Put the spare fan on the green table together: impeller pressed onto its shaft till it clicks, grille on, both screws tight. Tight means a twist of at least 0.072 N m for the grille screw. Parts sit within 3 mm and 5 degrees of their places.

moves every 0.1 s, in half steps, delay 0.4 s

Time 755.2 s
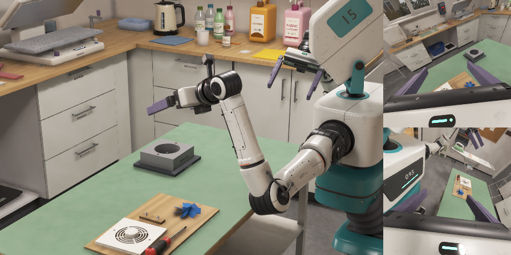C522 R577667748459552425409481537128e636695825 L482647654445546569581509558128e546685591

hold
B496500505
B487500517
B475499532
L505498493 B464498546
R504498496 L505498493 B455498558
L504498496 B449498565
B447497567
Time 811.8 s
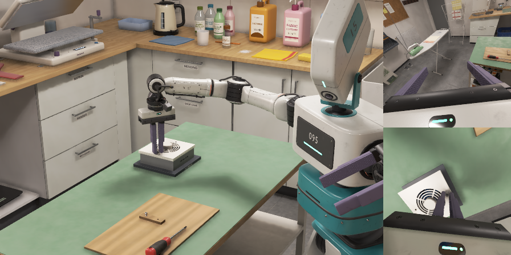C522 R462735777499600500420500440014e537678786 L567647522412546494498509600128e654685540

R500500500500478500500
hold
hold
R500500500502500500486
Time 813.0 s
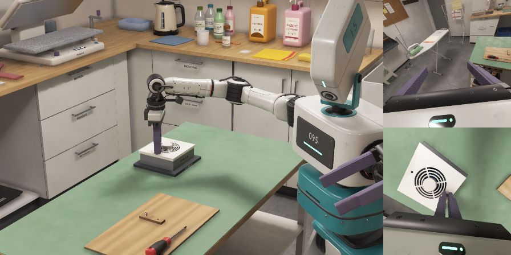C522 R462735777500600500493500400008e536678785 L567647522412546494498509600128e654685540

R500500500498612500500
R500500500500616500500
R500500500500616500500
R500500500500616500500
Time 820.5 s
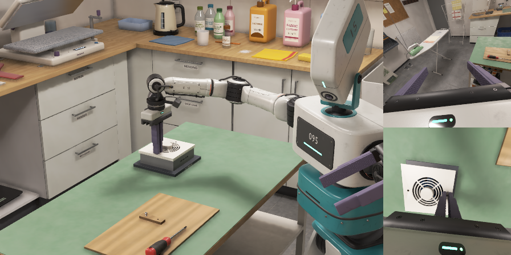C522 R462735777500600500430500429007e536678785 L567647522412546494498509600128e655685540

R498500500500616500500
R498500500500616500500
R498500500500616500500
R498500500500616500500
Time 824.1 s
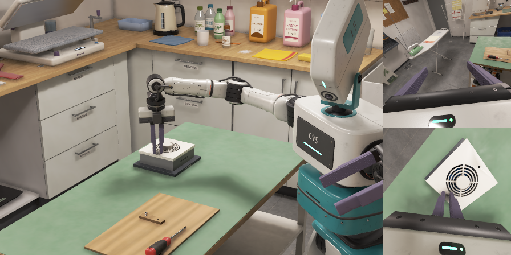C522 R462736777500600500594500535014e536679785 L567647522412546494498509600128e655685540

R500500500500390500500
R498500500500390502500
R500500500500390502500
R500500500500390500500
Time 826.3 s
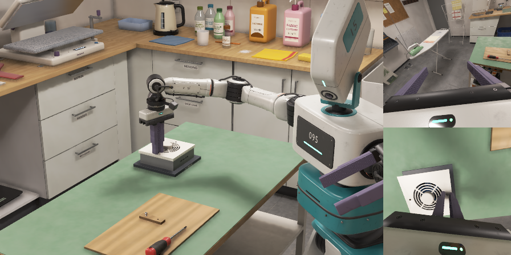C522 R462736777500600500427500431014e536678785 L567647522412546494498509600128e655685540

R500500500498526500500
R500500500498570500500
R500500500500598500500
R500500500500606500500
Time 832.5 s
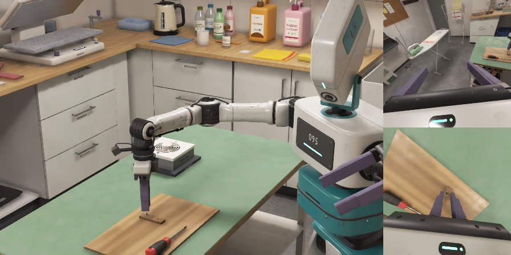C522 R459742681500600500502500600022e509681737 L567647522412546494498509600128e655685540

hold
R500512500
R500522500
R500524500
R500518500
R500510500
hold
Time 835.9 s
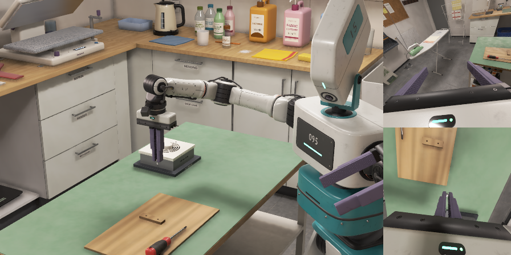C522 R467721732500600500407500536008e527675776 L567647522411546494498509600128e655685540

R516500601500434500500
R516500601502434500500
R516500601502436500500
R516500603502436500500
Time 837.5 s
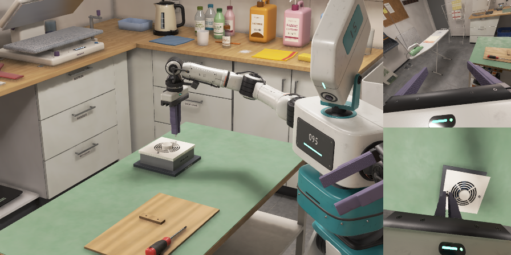C522 R478727805500600500451500413008e551677795 L567647522412546494498509600128e655685540

hold
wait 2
R500504500
R500508500
R500512500
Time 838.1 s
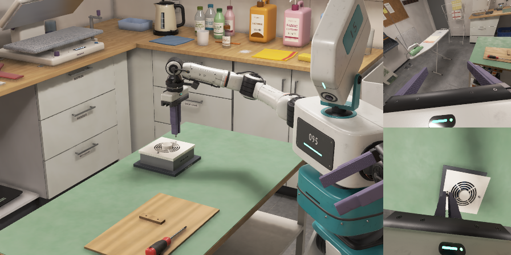C522 R478727805500600500452500412008e551677795 L567647522412546494498509600128e655685540

R500512500
R500512500
R500510500
R500510500
R500510500
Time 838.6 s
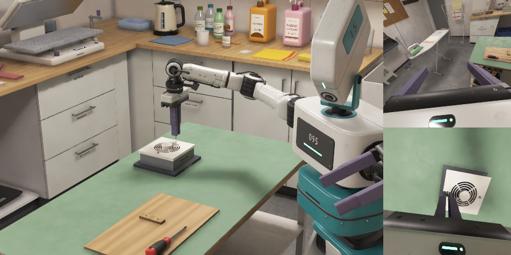C522 R478729805500600500452500412008e551677795 L567647522412546494498509600128e655685540

R500512500
R500512500
R500510500
R500510500
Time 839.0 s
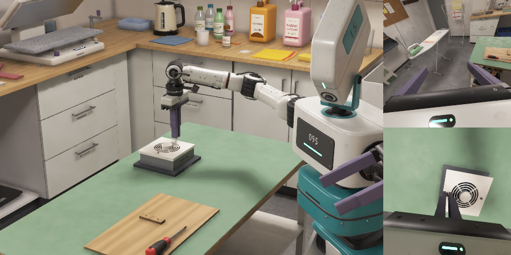C522 R478731805500600500452500412008e552677795 L567647522412546494498509600128e655685540

R500512500
R500508500
hold
hold
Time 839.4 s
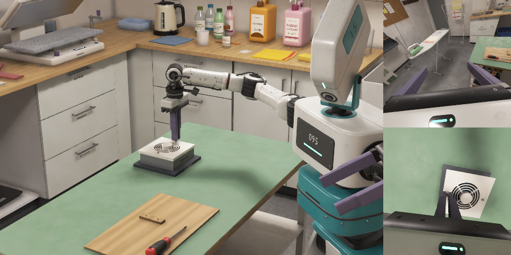C522 R478734805500600500452500412008e552677795 L567647522412546494498509600128e655685540

R500502500500548500500
R498502500500596500500
R498502500500610500500
R498502500500612502500
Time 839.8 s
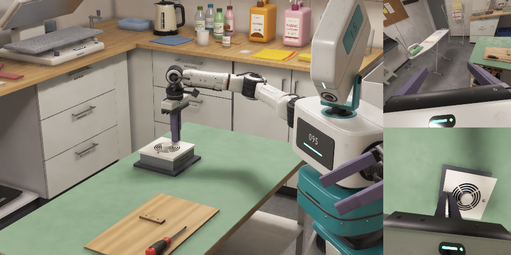C522 R478735805500600500452500412008e552677795 L567647522412546494498509600128e655685540

R500502500500612502500
R500502500500612500500
R500502500498612500500
R500502500500612500500
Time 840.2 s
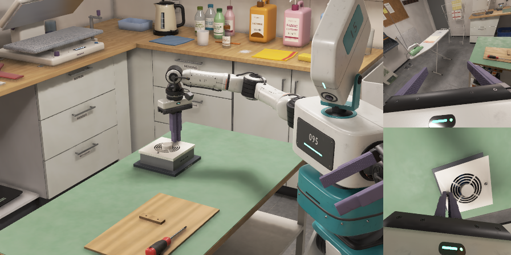C522 R478735804500600500407500463008e552677795 L567647522411546494498509600128e655685540

R500502500500612500500
R500502500500612500500
R500502500500612500500
R500502500500612500500
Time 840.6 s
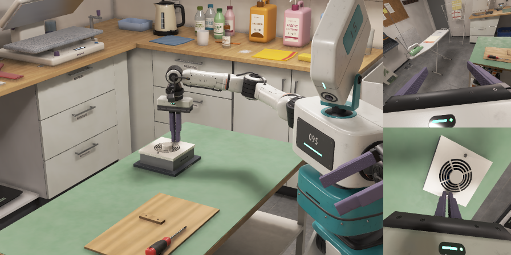C522 R478735804500600500411500546008e552677795 L567648522412546494498509600128e655685540

R500502500500612500500
R500502500500612500500
R500502500500612500500
R500502500500612500500
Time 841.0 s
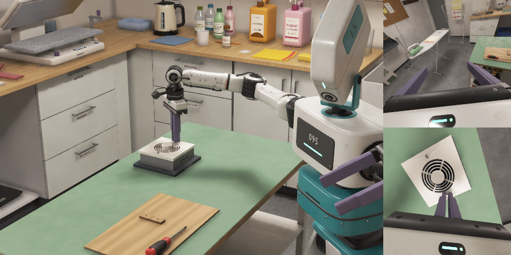C522 R478735805500600500477500597008e552677795 L567647522411546494498509600128e655685540

R500502500500612500500
R500502500500612500500
R500502500500610500500
R500502500500610500500
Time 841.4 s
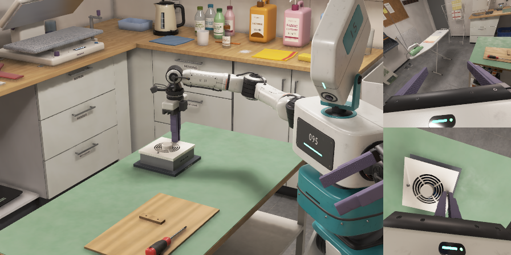C522 R478735805500600500559500581008e552677795 L567647522411546494498509600128e655685540

R500502500500612500500
R500502500500612500500
R500502500500612500500
R500502500500612500500
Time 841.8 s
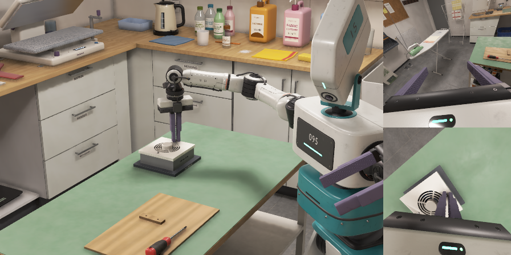C522 R478735805500600500600500509008e552677795 L567647522411546494498509600128e655685540

R500502500500612500500
R498502500500604500510
R498502500500564500506
R498502500500522500500
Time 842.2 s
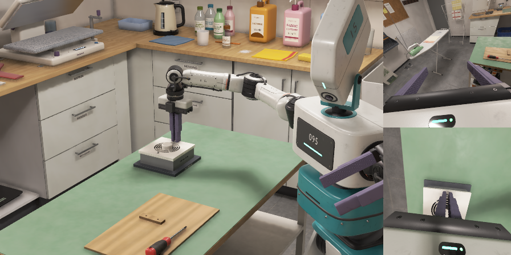C522 R478735805500600500571500430008e552677795 L567647522411546494498509600128e655685540

hold
hold
hold
R500500500500492500500
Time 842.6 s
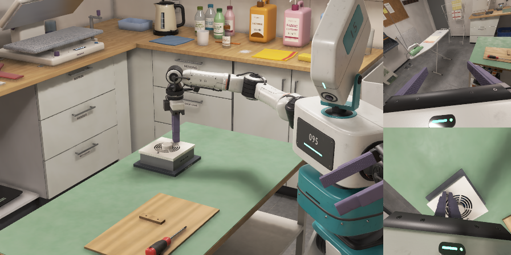C522 R478735805500600500519500402009e552677795 L567647522411546494498509600128e655685540

R500500500500450500500
R500500500500406500500
R500500500500388500500
R500500500500384500500
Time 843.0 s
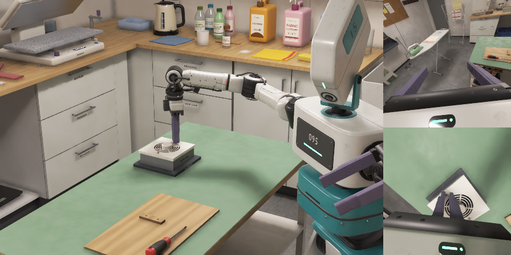C522 R478735805500600500519500402014e552677795 L567647522412546494498509600128e655685540

R500500500500384500500
R500500500500384500500
R500500500500384500500
R500500500500384500500
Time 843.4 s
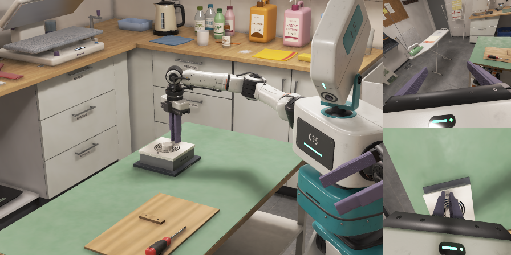C522 R478735805500600500578500437014e552677795 L567647522412546494498509600128e655685540

R500500500500384500500
R500500500500384500500
R500500500500384500500
R500500500500384500500
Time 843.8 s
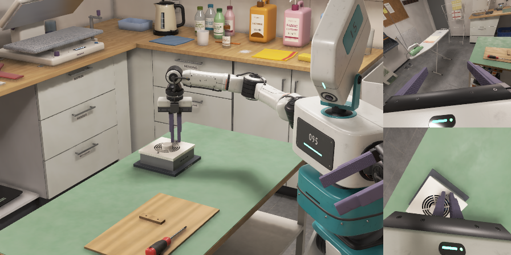C522 R478735805500600500598500521014e552677795 L567647522412546494498509600128e655685540

R500500500500384500500
R500500500500384500500
R500498500498384500500
R500498500498384500500
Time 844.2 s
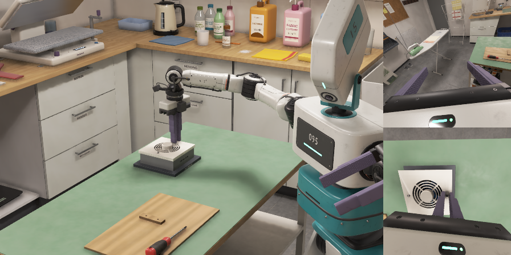C522 R478735805500600500545500589014e552678795 L567647522412546494498509600128e655685540

R500500500500384500500
R500502500500384500500
R500500500500384500500
R500500500500384500500
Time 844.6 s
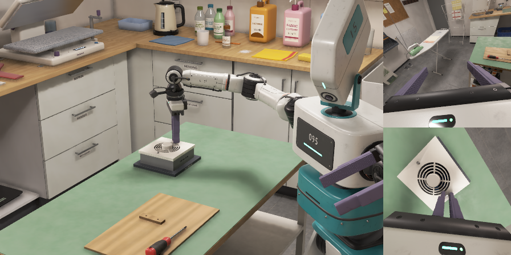C522 R478735805500600500459500591014e552677795 L567647522412546494498509600128e655685540

R500500500500384500500
R500500500500384500500
R500500500500384500500
R500500500500384500500
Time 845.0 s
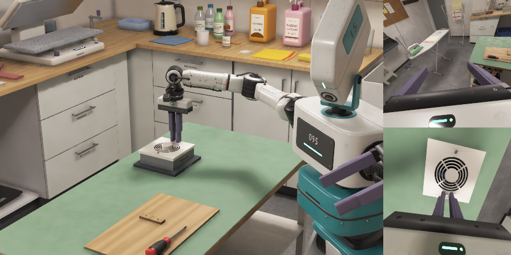C522 R478735804500600500403500525014e552677795 L567647522412546494498509600128e655685540

R500500500500384500500
R500500500500392500500
R500500500500434500500
R500500500500478500500
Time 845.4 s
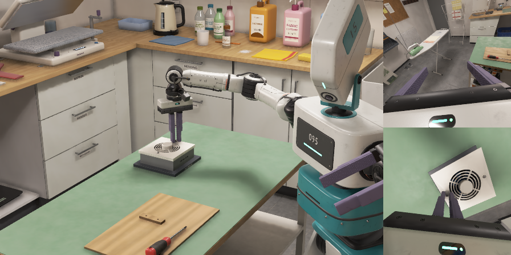C522 R478735805500600500420500440014e552677795 L567647522412546494498509600128e655685540

R500500500500496500500
hold
hold
R500500500500500500486
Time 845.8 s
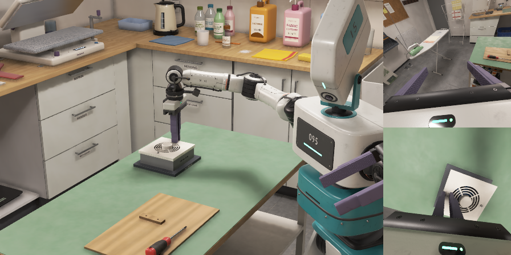C522 R478735805500600500470500405014e552677795 L567647522412546494498509600128e655685540

hold
hold
hold
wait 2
R500500500500508500500
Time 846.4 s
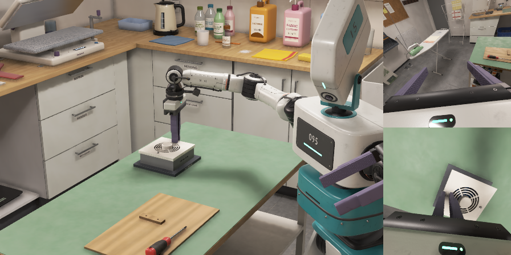C522 R478735805500600500471500404009e552677795 L567647522412546494498509600128e655685540

R500500500500550500500
R500500500500594500500
R500500500500612500500
R500500500500616500500
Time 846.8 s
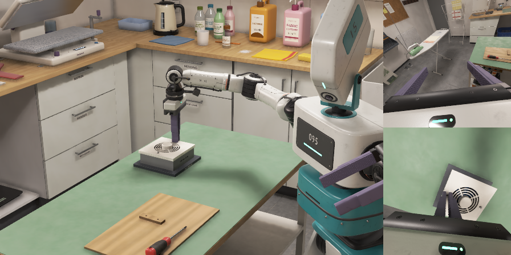C522 R478735805500600500468500405008e552677795 L567647522412546494498509600128e655685540

R500500500500616500500
R500500500500616500500
R500500500500616500500
R500500500500616500500
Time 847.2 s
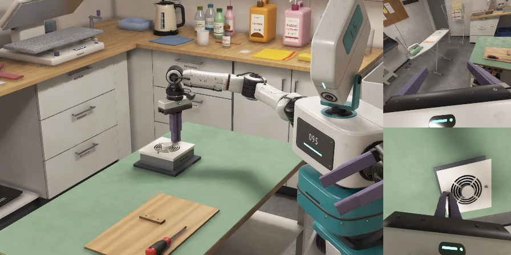C522 R478735805500600500410500456008e552677795 L567647522412546494498509600128e655685540

R500500500500616500500
R500500500500616500500
R498500500500616500500
R498500500500616500500
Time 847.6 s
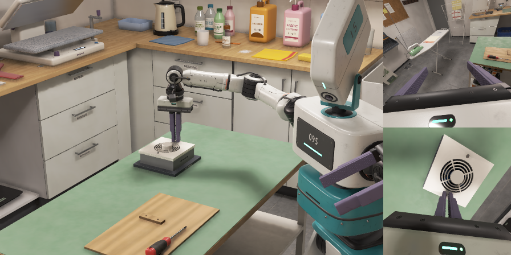C522 R478735805500600500409500542008e552677795 L567647522412546494498509600128e655685540

R498500500500618500500
R498500500500618502500
R498500500500616502500
R498500500500616500500
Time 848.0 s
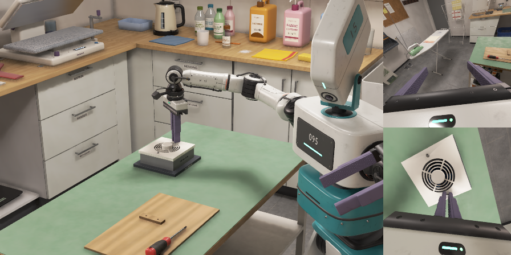C522 R478735805500600500476500597008e552678795 L567647522411546494498509600128e655685540

R498500500500616500500
R498500500500616500500
R498500500500616500500
R498500500502616500500
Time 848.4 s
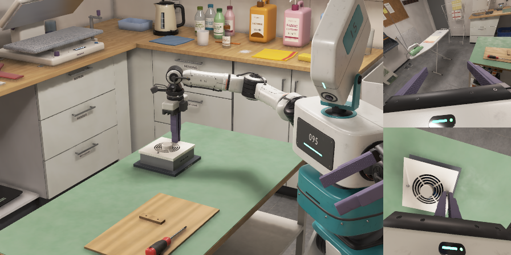C522 R478735804500600500561500579008e552678795 L567647522411546494498509600128e655685540

R500500500502616500500
R500500500500616500500
R500500500500616500500
R500500500500616500500
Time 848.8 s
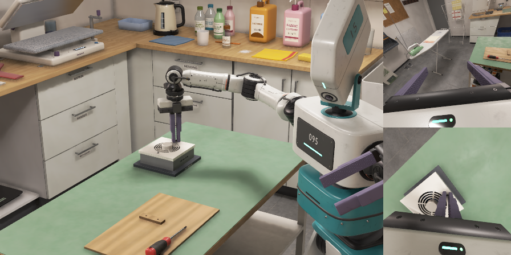C522 R478735804500600500600500502008e552678795 L567647522411546494498509600128e655685540

R500500500500616500500
R500500500500608500510
R500500500500566500506
R500500500500522500500
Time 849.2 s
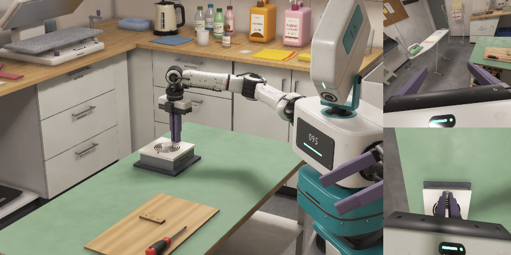C522 R478735804500600500565500424008e552678795 L567647522412546494498509600128e655685540

R500500500500504500500
R500500500500492500500
R500500500500450500500
R500500500500406500500
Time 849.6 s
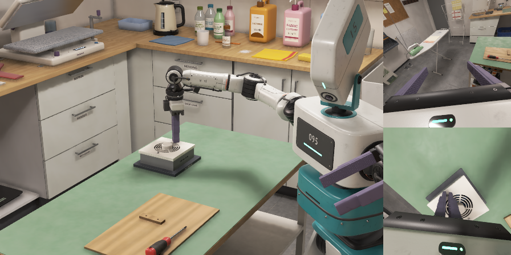C522 R478735805500600500518500402014e552678795 L567647522412546494498509600128e655685540

R500500500500388500500
R500500500500384500500
R500500500500384500500
R500500500500384500500
